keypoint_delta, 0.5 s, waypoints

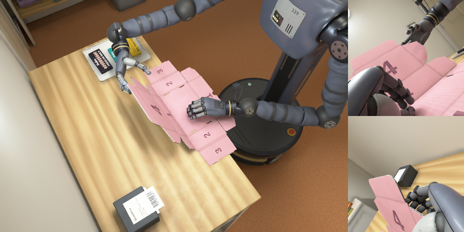R -131 937 649, 81 18 -55, -58 14 -81, 70, tips 15 5 124, 21 90 125, 4 89 125, -13 90 122, -27 89 109. L 60 1091 610, -78 63 -2, 63 78 1, 2, tips 15 -39 124, 21 -56 126, 4 -56 125, -12 -57 122, -28 -58 109. Base. Camera 1891, -1 88 47, 100 1 0

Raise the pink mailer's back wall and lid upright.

R551463523499571582517533511t500484499i501519497m500516500r500515500l499513494 L500511500525530499481479498t501534503i500500499m500501500r500499500 B500500500
